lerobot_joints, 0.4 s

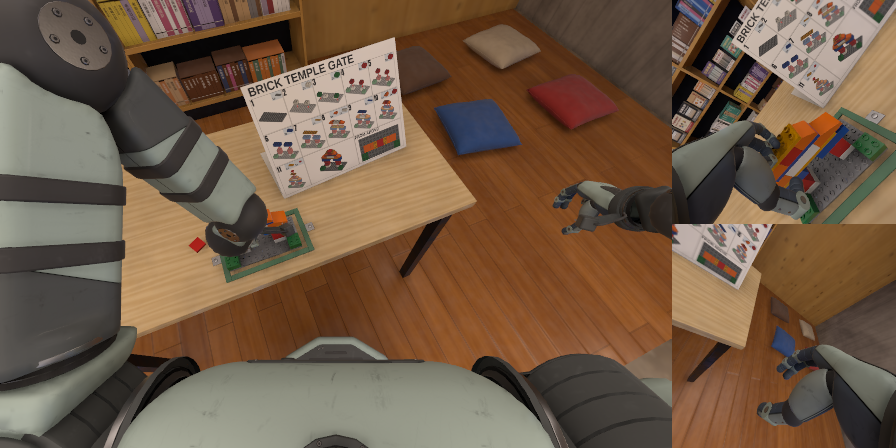R joints 138 103 60 124 79 18 -61, 387 -439 940, -1 0 -100, 98 -17 -1, 44, tips 13 11 105, 20 67 106, 5 68 105, -8 33 55. L joints 127 1 27 136 50 33 50, 406 185 854, 2 1 -100, -93 -37 -2, 28, tips 13 -11 91, 14 -66 87, 5 -37 62, -8 -34 55. Torso joints 707. Base. Head 0 62. Camera 114 -2 1423, 47 0 -88, 0 -100 0
{"right_j1.pos": 138.3, "right_j2.pos": 102.6, "right_j3.pos": 60.3, "right_j4.pos": 124.0, "right_j5.pos": 78.8, "right_j6.pos": 17.7, "right_j7.pos": -60.7, "right_grip.pos": 54, "right_thumb_x.pos": 12.9, "right_thumb_y.pos": 11.1, "right_thumb_z.pos": 104.7, "right_index_x.pos": 19.7, "right_index_y.pos": 67.3, "right_index_z.pos": 105.5, "right_middle_x.pos": 5.0, "right_middle_y.pos": 67.9, "right_middle_z.pos": 105.3, "right_ring_x.pos": -8.3, "right_ring_y.pos": 33.5, "right_ring_z.pos": 55.5, "left_j1.pos": 127.1, "left_j2.pos": 1.0, "left_j3.pos": 26.6, "left_j4.pos": 136.4, "left_j5.pos": 50.1, "left_j6.pos": 33.1, "left_j7.pos": 49.7, "left_grip.pos": 35, "left_thumb_x.pos": 13.1, "left_thumb_y.pos": -10.9, "left_thumb_z.pos": 90.6, "left_index_x.pos": 13.7, "left_index_y.pos": -66.4, "left_index_z.pos": 87.2, "left_middle_x.pos": 5.3, "left_middle_y.pos": -36.9, "left_middle_z.pos": 62.1, "left_ring_x.pos": -8.3, "left_ring_y.pos": -33.9, "left_ring_z.pos": 55.3, "t1.pos": 707.5, "forward.pos": 0.0, "left.pos": 0.0, "turn_left.pos": 0.0, "pan.pos": -0.1, "tilt.pos": 62.0}

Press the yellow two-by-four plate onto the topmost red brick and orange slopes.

{"right_j1.pos": 138.4, "right_j2.pos": 102.4, "right_j3.pos": 60.4, "right_j4.pos": 124.0, "right_j5.pos": 79.0, "right_j6.pos": 17.5, "right_j7.pos": -60.5, "right_grip.pos": 55, "right_thumb_x.pos": 12.9, "right_thumb_y.pos": 11.4, "right_thumb_z.pos": 104.6, "right_index_x.pos": 19.7, "right_index_y.pos": 67.2, "right_index_z.pos": 105.5, "right_middle_x.pos": 5.0, "right_middle_y.pos": 67.7, "right_middle_z.pos": 105.3, "right_ring_x.pos": -8.3, "right_ring_y.pos": 33.5, "right_ring_z.pos": 55.6, "left_j1.pos": 129.4, "left_j2.pos": 2.2, "left_j3.pos": 27.5, "left_j4.pos": 137.4, "left_j5.pos": 49.0, "left_j6.pos": 30.5, "left_j7.pos": 48.0, "left_grip.pos": 37, "left_thumb_x.pos": 13.6, "left_thumb_y.pos": -11.2, "left_thumb_z.pos": 90.7, "left_index_x.pos": 12.6, "left_index_y.pos": -69.5, "left_index_z.pos": 94.4, "left_middle_x.pos": 5.3, "left_middle_y.pos": -37.0, "left_middle_z.pos": 61.8, "left_ring_x.pos": -8.3, "left_ring_y.pos": -33.9, "left_ring_z.pos": 54.9, "t1.pos": 706.5, "forward.pos": 0.0, "left.pos": -0.1, "turn_left.pos": 0.0, "pan.pos": -0.1, "tilt.pos": 62.0}
